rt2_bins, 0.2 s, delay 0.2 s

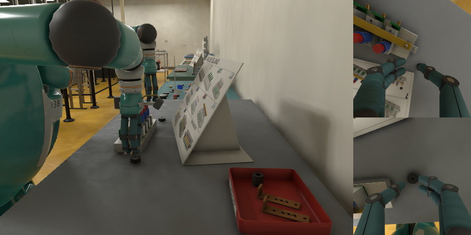R 357 -155 50, 0 1 -100, -35 -94 -1, 27, tips 0 -22 146, 12 21 147, -12 21 147. L 444 181 112, 1 -1 -100, -10 100 -1, 26, tips 0 22 146, 12 -21 147, -12 -21 146. Base. Camera 321 -855 317, 21 94 -27, 98 -22 -2

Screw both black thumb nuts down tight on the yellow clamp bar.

0 128 128 128 128 128 128 201 128 128 128 128 128 128 128 128 128 135 134 124 128 130 208 201 128 128 128 128 128 128 128 128 128 128 128 128
